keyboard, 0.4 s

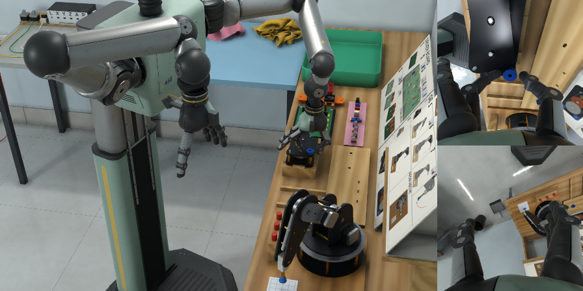R -81 896 1243, 0 100 -1, 54 0 84, 126, tips 0 -75 145, 23 74 147, 0 74 147, -23 74 147. L 255 1257 1750, -3 100 -1, 98 3 -21, 31, tips 0 25 144, 23 -99 132, 0 -24 146, -23 -99 132. Camera 1353, -2 57 82, 100 4 0

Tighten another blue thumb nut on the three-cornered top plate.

L> a1 i1 q48 j1 x1 ring 0 0 -1
